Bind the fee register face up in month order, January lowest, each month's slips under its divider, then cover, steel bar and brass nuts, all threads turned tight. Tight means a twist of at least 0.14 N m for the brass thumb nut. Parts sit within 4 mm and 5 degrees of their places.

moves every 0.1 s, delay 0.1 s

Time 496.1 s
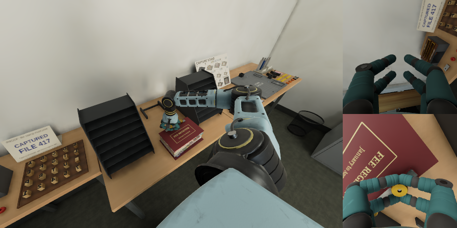C544 R499642367500600500403500523000t519494607i519505608m481504608r481496607e566567337 L357579254426517565513598489013t519515631i519485631m481485631r481515631e406560143 E451543

R500499498500571500500t500506497m500492494e499497501
R500499498500571500500
R500499498500571501500
R501499498500571501500i500491494
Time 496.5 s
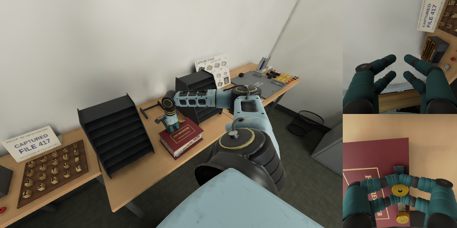C544 R499643367500600500453500588000t519494608i519505608m481504608r481497608e566566337 L357579255426517565513598489013t519515631i519485631m481485631r481515631e405560143 E451543

R501499498500571500500i500491493m500491494r500508494
R501499498500571500500
R500499498500571500500t500506496
R501499498500571500500m500491493
